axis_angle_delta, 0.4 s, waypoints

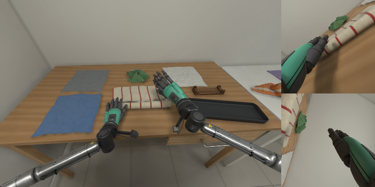R 542 -163 1030, 90 -38 -19, 43 86 27, 29, tips 55 104 74, 27 143 97, 4 153 102, -18 145 98, -40 123 85. L 471 116 863, 47 2 -88, -88 -4 -47, 30, tips 56 -104 74, 27 -144 96, 4 -153 102, -18 -145 97, -40 -123 85. Base. Head 0 40. Camera 107 0 1386, 73 0 -68, 0 -100 0

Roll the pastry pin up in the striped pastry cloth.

right position: -2.3 1.2 -6.4; rotation: 0.87 0.42 -0.25 42.8; gripper: 2.9; thumb: 0.0 0.0 0.0; index: 0.0 0.0 0.1; ring: 0.0 -0.1 0.1; little: 0.0 0.0 0.1
left position: 0.0 0.0 -0.1; rotation: 0.03 0.96 0.29 0.3; gripper: 2.9; thumb: 0.0 0.0 0.0; index: 0.0 0.0 0.0; middle: 0.0 0.1 0.0; ring: 0.0 0.0 0.0
base: 0.0 0.0 0.0
